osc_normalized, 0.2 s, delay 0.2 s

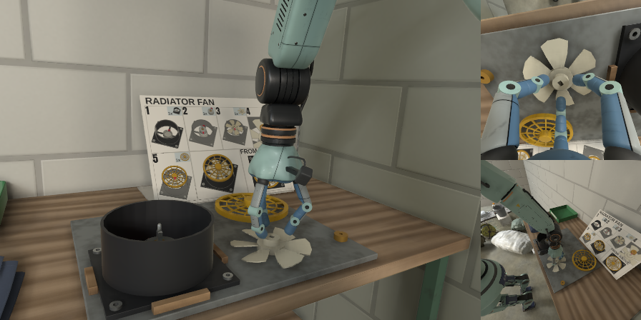R 418 -89 58, -1 0 -100, 58 81 -1, 42, tips 0 -29 146, 26 15 146, -25 14 146. Camera -58 233 299, 86 -46 -21, -46 -89 5

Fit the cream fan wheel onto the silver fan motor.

[0.002, 0.000, -0.021, 0.000, 0.000, 0.000, 0.54, 0.000, -0.010, 0.009, 0.020, 0.014, 0.011, -0.017, 0.014, 0.010]
